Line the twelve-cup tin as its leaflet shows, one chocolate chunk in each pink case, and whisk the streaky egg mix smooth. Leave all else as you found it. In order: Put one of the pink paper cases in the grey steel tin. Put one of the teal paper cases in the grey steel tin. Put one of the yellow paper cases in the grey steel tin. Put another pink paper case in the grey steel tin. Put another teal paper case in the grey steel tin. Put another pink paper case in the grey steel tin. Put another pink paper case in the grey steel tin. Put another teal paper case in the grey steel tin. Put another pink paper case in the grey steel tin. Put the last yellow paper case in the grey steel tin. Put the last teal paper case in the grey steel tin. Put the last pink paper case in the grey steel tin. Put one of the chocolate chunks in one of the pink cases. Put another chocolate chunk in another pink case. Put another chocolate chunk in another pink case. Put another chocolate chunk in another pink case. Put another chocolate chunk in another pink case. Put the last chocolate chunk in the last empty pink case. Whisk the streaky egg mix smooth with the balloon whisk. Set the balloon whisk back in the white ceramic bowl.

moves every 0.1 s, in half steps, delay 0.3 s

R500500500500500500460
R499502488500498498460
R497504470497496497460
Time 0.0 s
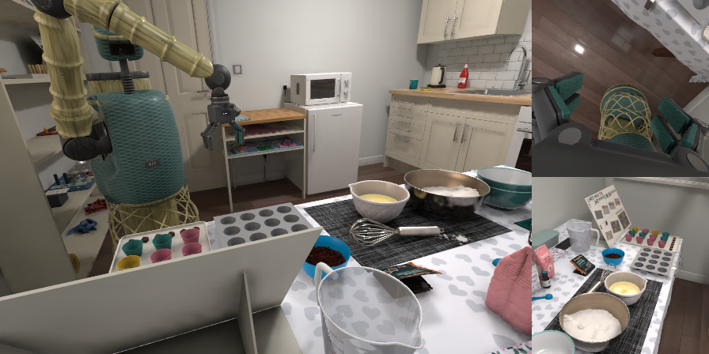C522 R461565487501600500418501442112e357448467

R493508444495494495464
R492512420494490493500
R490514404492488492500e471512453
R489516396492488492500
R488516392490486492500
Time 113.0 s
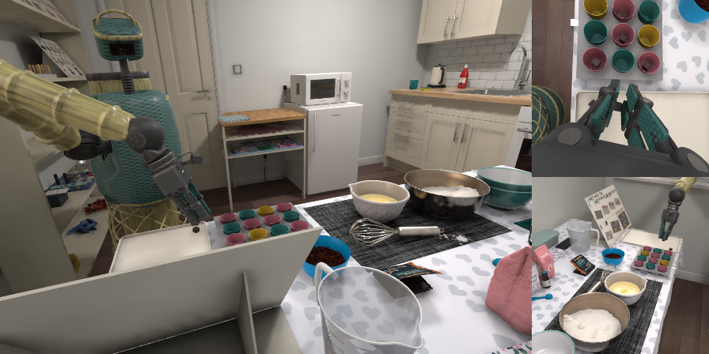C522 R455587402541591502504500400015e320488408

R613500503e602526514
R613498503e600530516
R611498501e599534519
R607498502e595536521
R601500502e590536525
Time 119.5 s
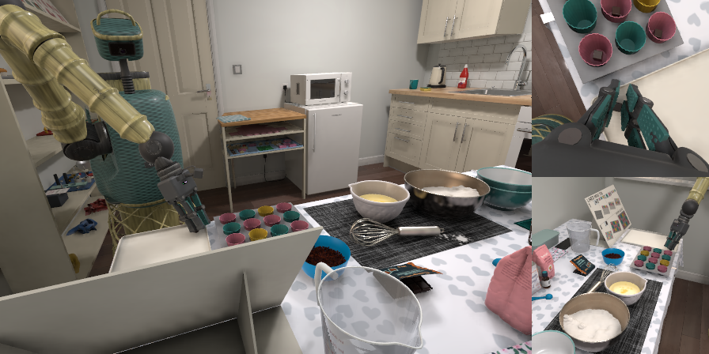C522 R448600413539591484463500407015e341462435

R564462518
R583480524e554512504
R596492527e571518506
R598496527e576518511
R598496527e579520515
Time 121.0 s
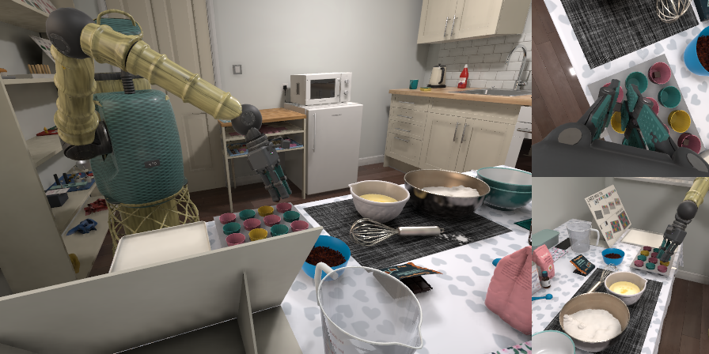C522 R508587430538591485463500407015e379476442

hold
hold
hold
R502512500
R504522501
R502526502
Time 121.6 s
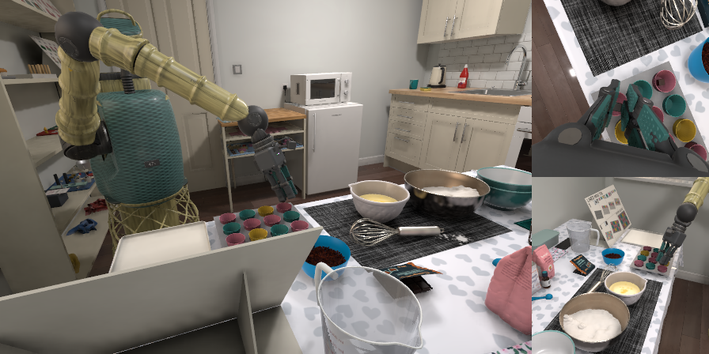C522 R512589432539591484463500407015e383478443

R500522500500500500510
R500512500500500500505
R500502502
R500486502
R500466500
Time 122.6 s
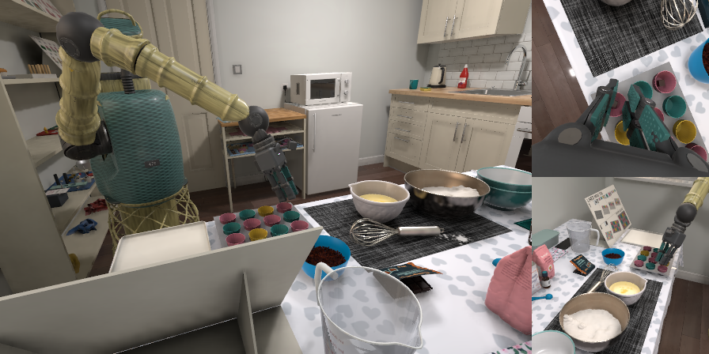C522 R512587432539591485463500407020e383478443

R491484467509486529500
R491492467509486529500
R494496473508486527500
R495498479507490521500
R496498484503494514500
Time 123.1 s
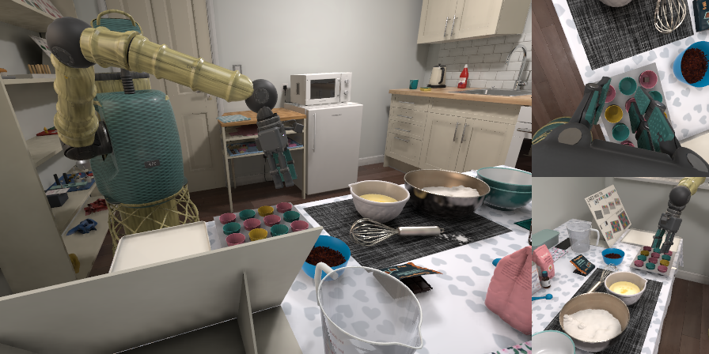C522 R510574425523597492471498404043e382483437

R496498493
R498498500500500502500
hold
hold
hold
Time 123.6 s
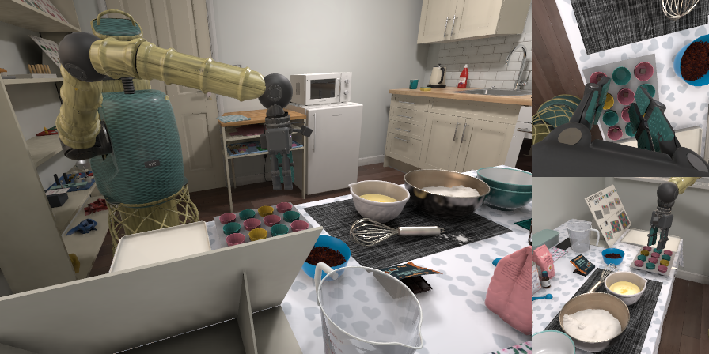C522 R508573420507600498479499402043e387491435

R500500500
B503500501
B510500506
B521500512
B532501517
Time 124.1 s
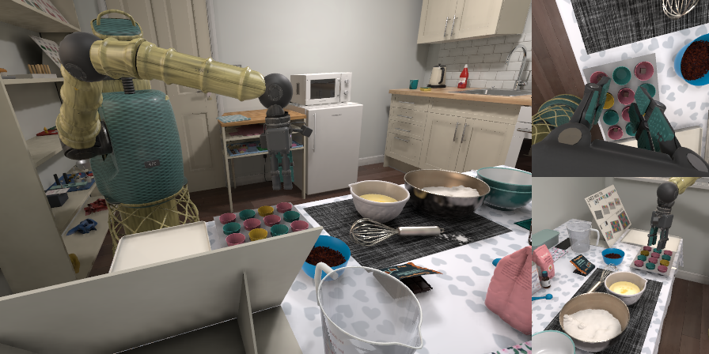C522 R508573420507600498479499402043e387491435

B542501522
R502502502 B550501526
B556501530
B560502533
B563502535
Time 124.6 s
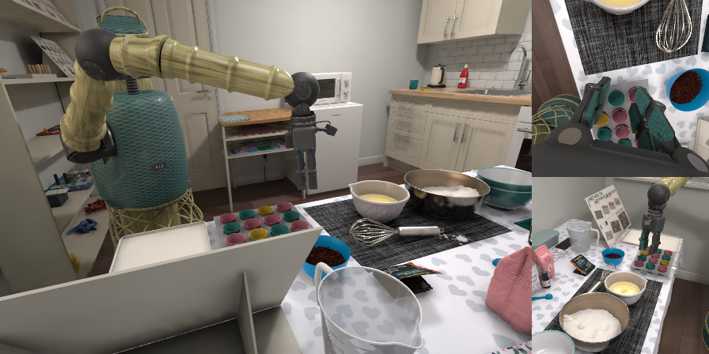C522 R527573417507600498485499401043e402491426

R502500502 B562502533
B560502533
B556502531
B550501526
B541501521
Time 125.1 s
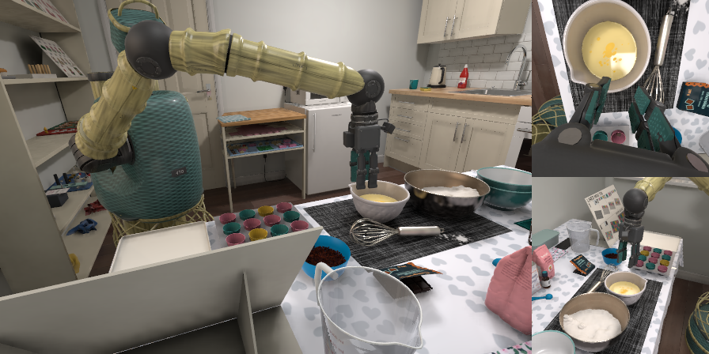C522 R565573416507600500498500400043e439491409

R498498498 B531501518
R496498501 B520500511
B509500504
R496496499
hold
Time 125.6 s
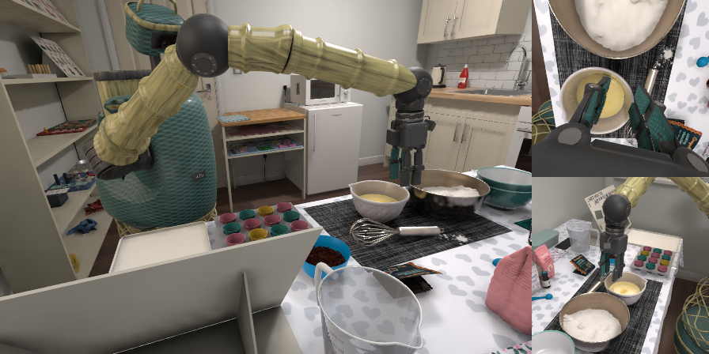C522 R591574417507600500507500400043e469491399

hold
hold
hold
R500502482500498502500
R501506461499498504500
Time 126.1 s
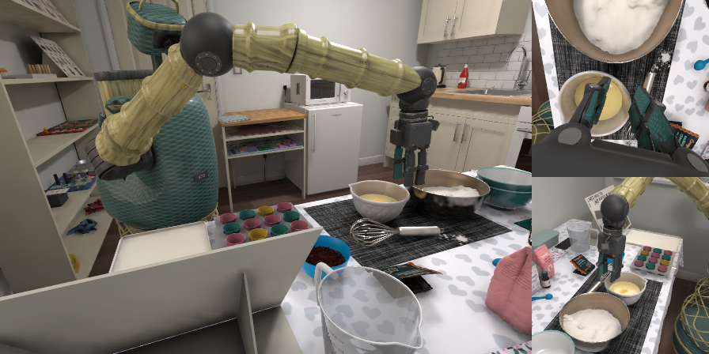C522 R592574417507600500507500400043e471491398

R501510442499498506500
R502508438500496508500
R502506446499496506500
R503506458499498504500
R500504473
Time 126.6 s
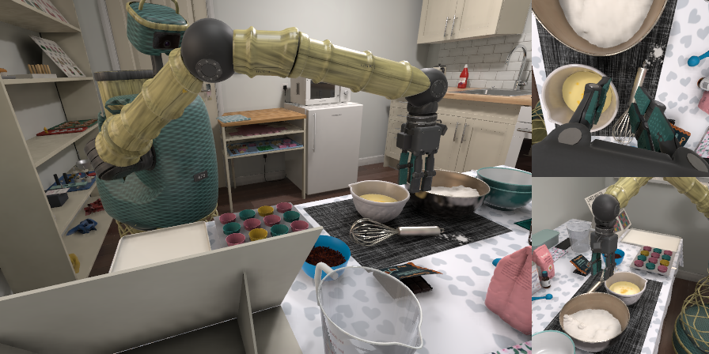C522 R592575407504600500509500400043e472494396

R500502484500500502500
R500500492
R499500496
hold
hold
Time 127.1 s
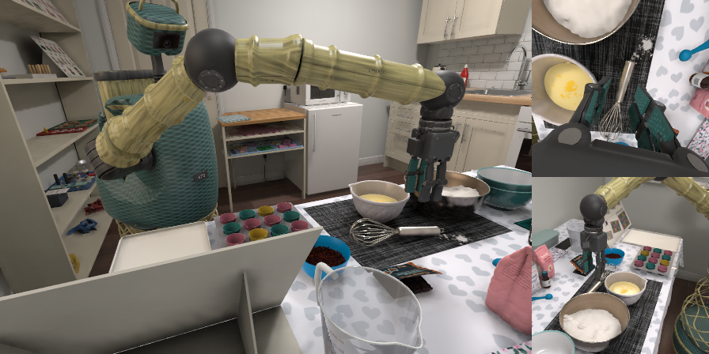C522 R593576399500600501511500401043e474498393

hold
hold
hold
R502500500
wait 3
R503512497501498506500
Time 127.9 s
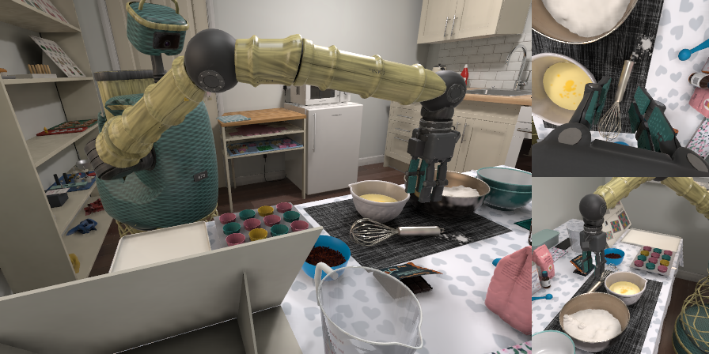C522 R593576398500600500511500401043e474499393

R507528494503498512500
R511556493505500515500e538562506
R511574493505500515500e540572505
R507584494e529560500
R502582500e515540493
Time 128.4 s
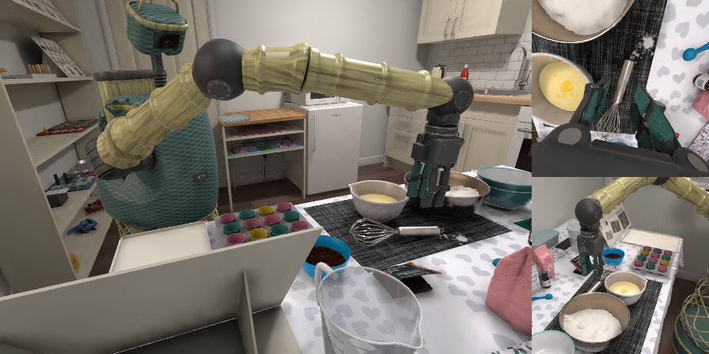C522 R594581397494600502511502401043e477503394

R498562502
R500540500500500500500
R500520500
hold
hold
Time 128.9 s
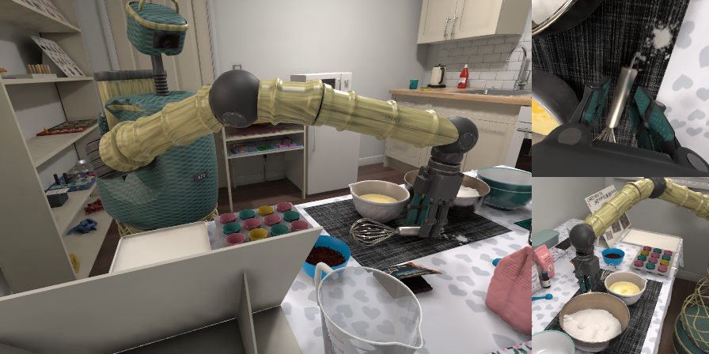C522 R595601396489599504511505401043e484517393

R500498502500500500471
hold
hold
hold
hold
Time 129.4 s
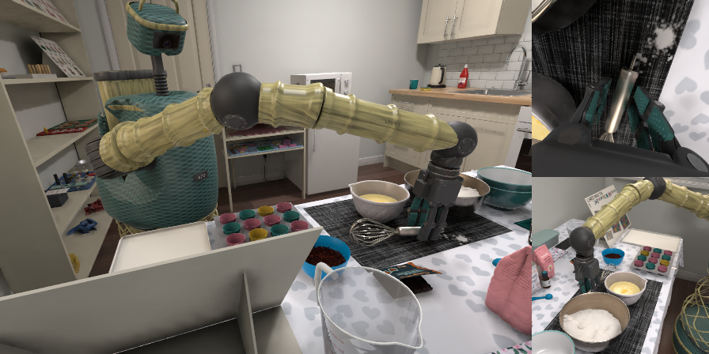C522 R595602397489599504511505401033e484518393

hold
R500496500
R500484500
R498466500
R498444500
R500432500
R500438500
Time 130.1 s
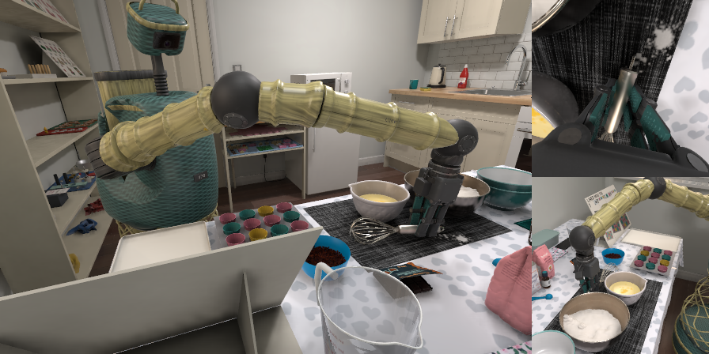C522 R595600397489599504511505401023e484517394

R500454500e497488503
R500470500
R500482500
R500490502
hold
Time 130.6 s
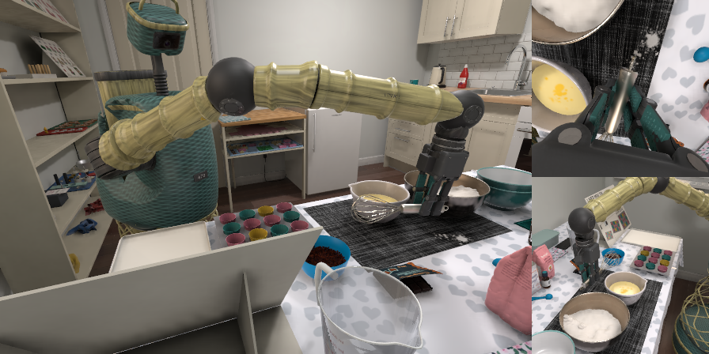C522 R595585396489599504511505401023e482511395

hold
hold
R500482500501500494500
R500460500501500485500
R498434500501502475500
R499422504503502467500
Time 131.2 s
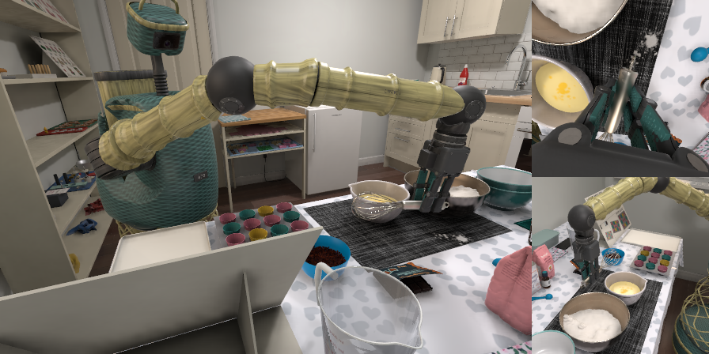C522 R595583397489599504511505401023e482510396

R501418512504500462500e429432459
R503424522504500462500
R508436533504500462500
R509444541504500462500
R507450541503500460500
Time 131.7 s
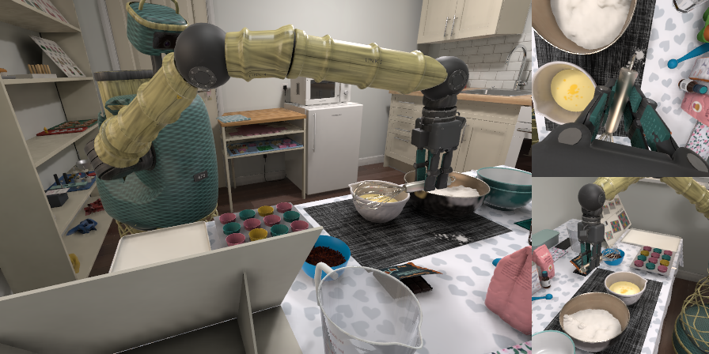C522 R595567398513599505511504401023e468495388

R506452544505500460500
R502454545505502460500e449460491
R500458545503502460500e451458499
R498462546503500460500
R497464548504500462500
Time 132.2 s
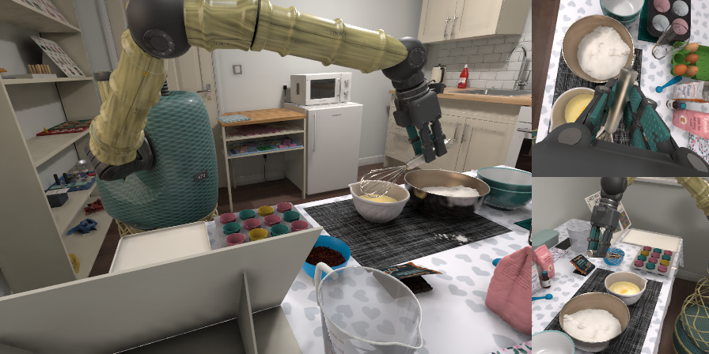C522 R597551408548588508512502401023e453481384

R492468547504500462500
R489474543502500463500
R488496536501500469500
R490520527501502477500
R492554512501502485500e535466652
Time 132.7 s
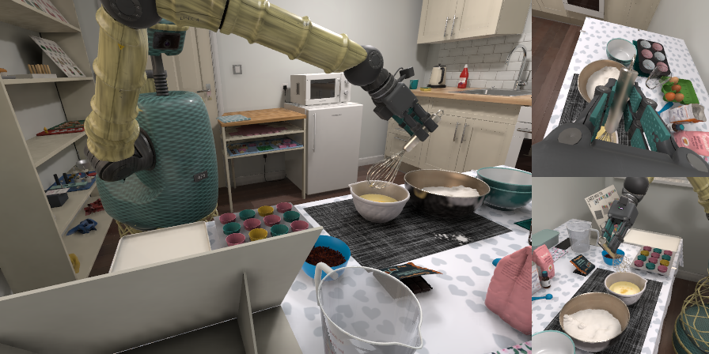C522 R597541421576564510512501401023e441466391

R497576503500502492500e550496612
R499580496499502496500e552514576
R496568499e540516550
R476538501
R469510499500500500500
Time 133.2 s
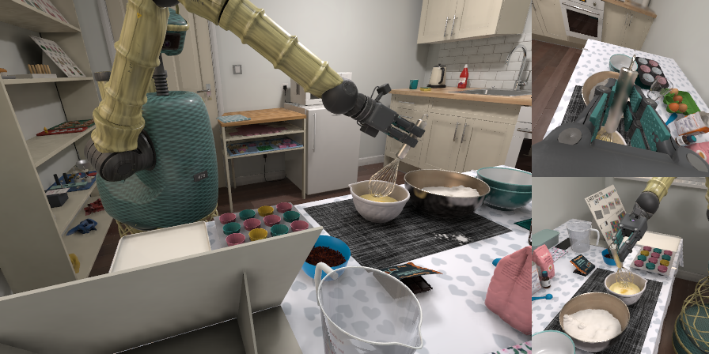C522 R595550427587548511512501401023e446453427

R522498505
R572500508
R513506501
R430498491
R475488499
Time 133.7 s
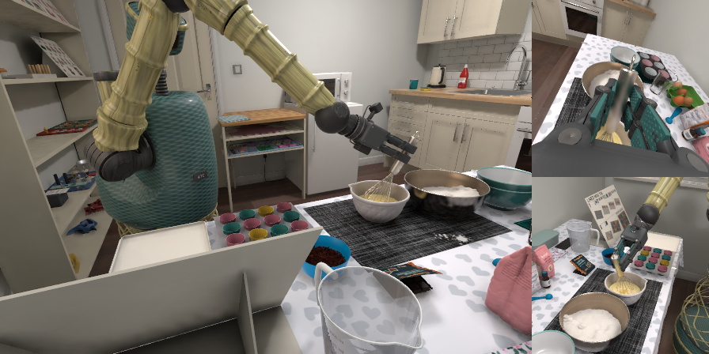C522 R593559427588547510512500401023e451455434

R566500510
R527514500
R435498492e465470524
R469484499e492490518
R561496509e537528490
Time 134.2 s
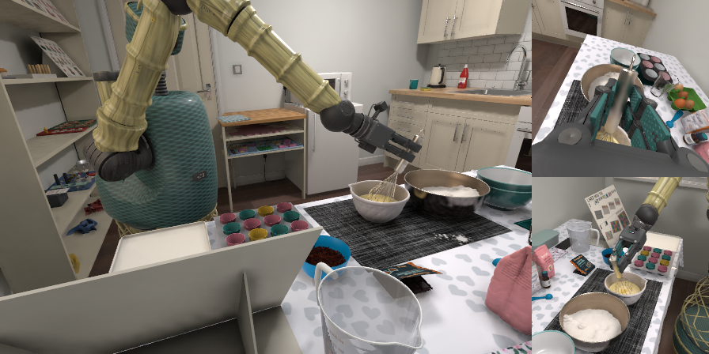C522 R598560428587548510512500401023e453458432

R529518500e511508493
R437500494e465472516
R469482501e490492509
R560496513e536530486
R529518500e511508493
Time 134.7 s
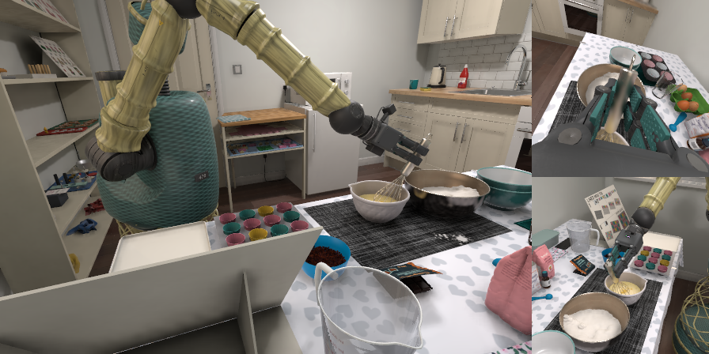C522 R598562427587548511512501401023e453457433

R435502492e463470517
R467480499e489490507
R558492513e538530485
R531518499e511510495
R439506491e465472518
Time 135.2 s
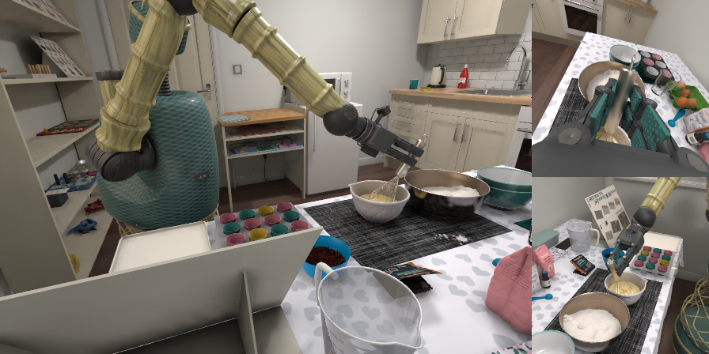C522 R592561426588547510512501401023e450454435

R467480501e489490507
R556490514e536530486
R529516500e509508496
R438506489e465472518
R469478501e490490509
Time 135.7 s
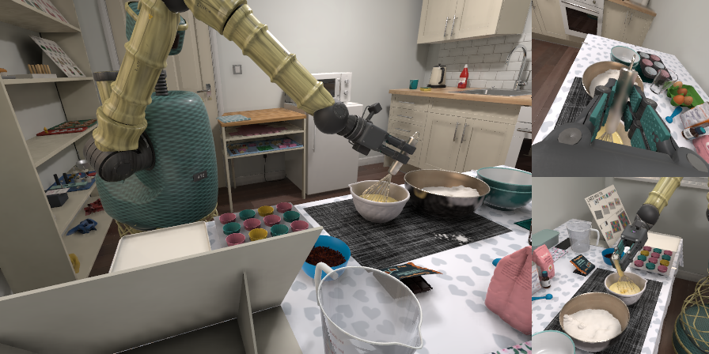C522 R591558427588546510512500401023e450455435

R556492514e537530483
R529516500e511508493
R438506489e465472516
R469478501e490490509
R556492514e537530483
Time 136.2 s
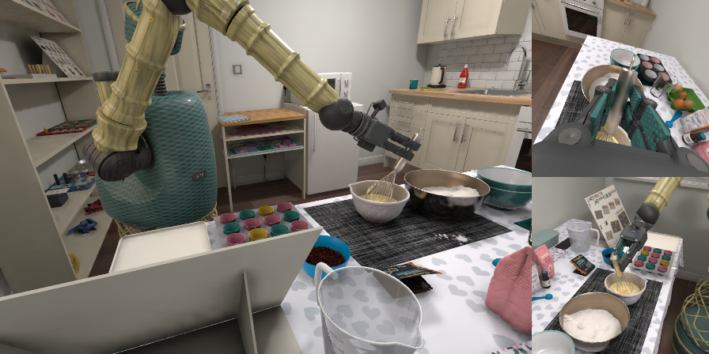C522 R597559428587548510512500401023e453457433

R529516500e509508496
R438506489e465472518
R469478501e490490509
R556492514e537530481
R529516500e509508494
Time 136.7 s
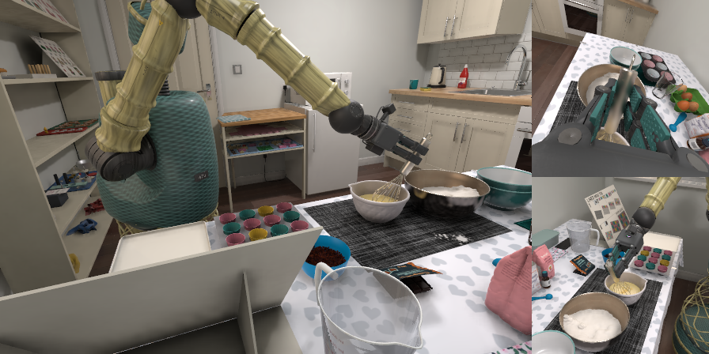C522 R598563427587549510512501401023e453457433

R438506489e463472517
R470478503e490490509
R555492516e537530483
R529516500e511508493
R440508489e465474516
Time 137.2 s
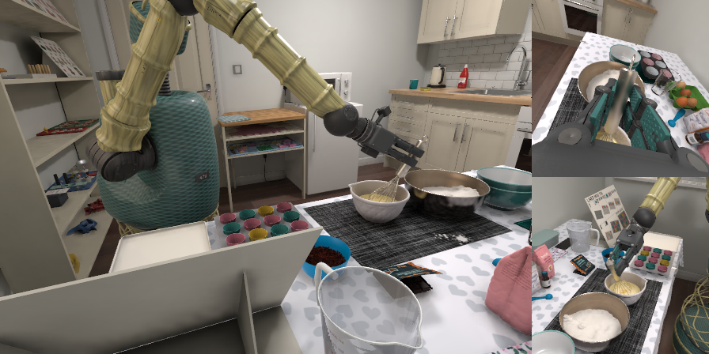C522 R593561426588547511512501401023e450454435

R469478501e489490507
R555492514e537530481
R529516500e511508493
R438508489e463472517
R463478500e484488510
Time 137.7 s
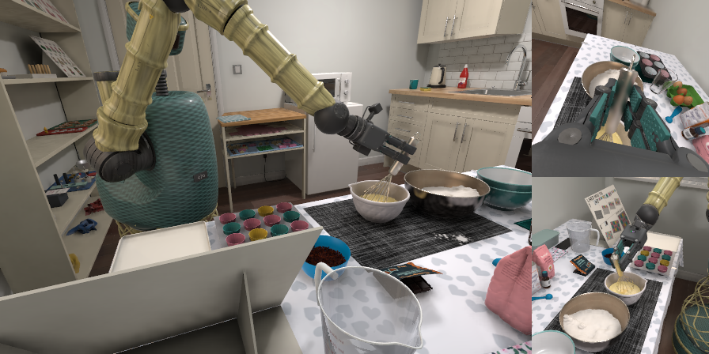C522 R591558427588546510512500401023e450455435

R548490514e533528484
R554516502e526520488
R491508496e495494505
R461482499e484484510
Re491494504
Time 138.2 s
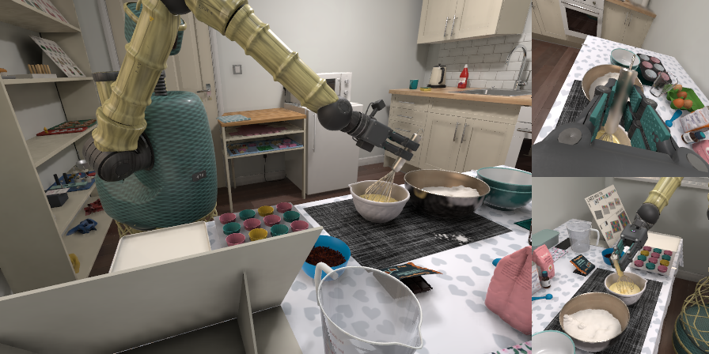C522 R596559428588547510511500401023e453457434

hold
hold
hold
hold
R500502502
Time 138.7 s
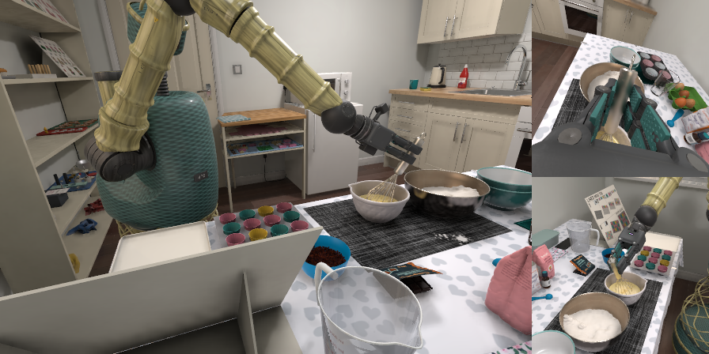C522 R595561427587548510512500401023e452456435

R499500504
hold
hold
hold
hold
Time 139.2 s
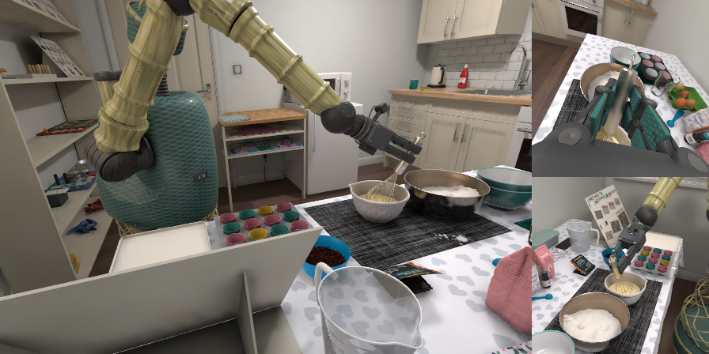C522 R595560428588547510512500401023e452456435

R500498500
hold
R481500498
R464500496
R509496502
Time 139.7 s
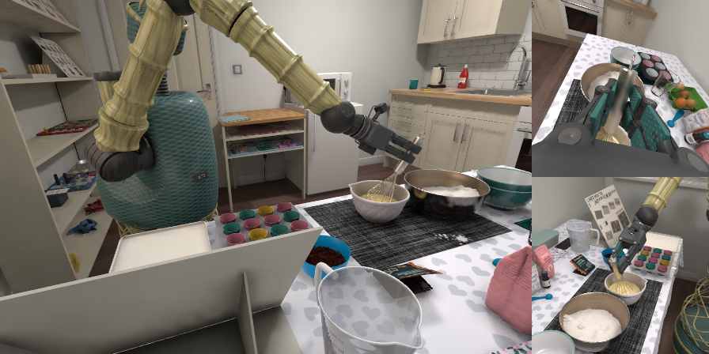C522 R595560428588547510512500401023e452456435

R572498508
R529506502
R432502491
R458488495
R559496509
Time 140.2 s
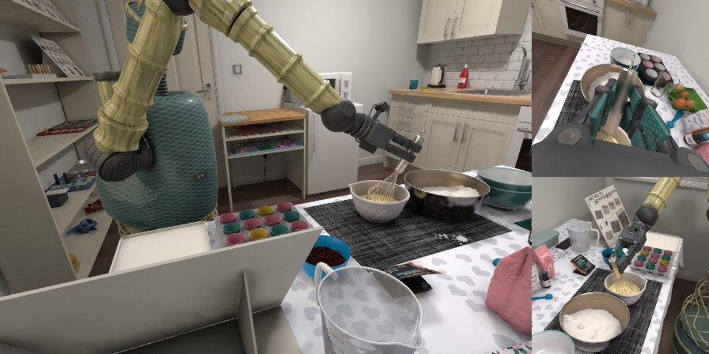C522 R598559428587548510512500401023e453458433

R544514504
R441504495
R454482498
R554492510
R546516502
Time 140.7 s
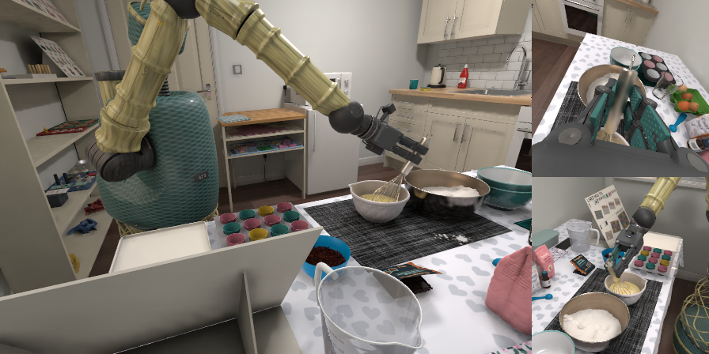C522 R599562428587548510512501401023e453458433

R443508492e471474525
R452480498e483482522
R553488515e536528486
R546516502e522516489
R446512490e469476515
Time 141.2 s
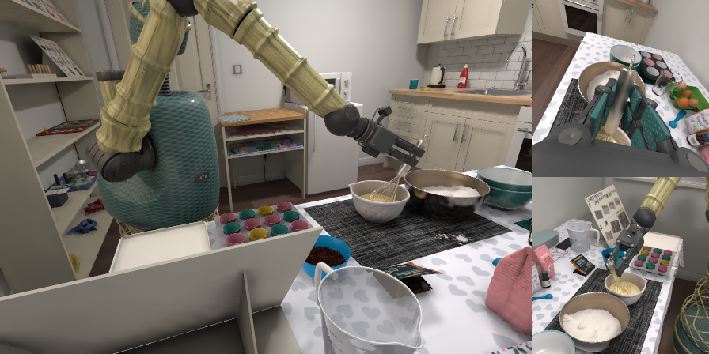C522 R593561426587547511512501401023e450455435

R453480500e480484513
R549488516e533528482
R544512502e522516489
R448516487e468476513
R454482498e480484511
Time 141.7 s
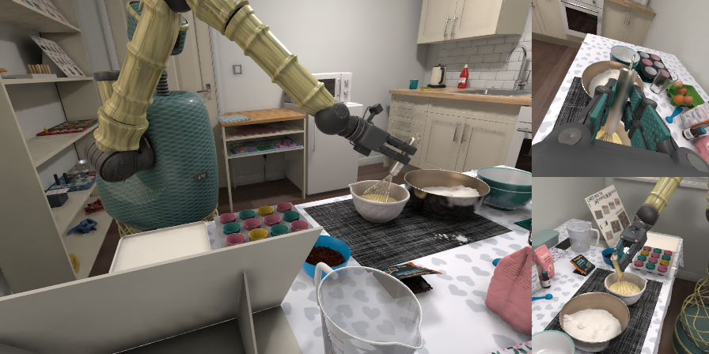C522 R591558428588546510512500401023e450454436

R547486516e533528482
R544510504e520516489
R450516489e467476501
R454484498e476484485
R546486514e530528462
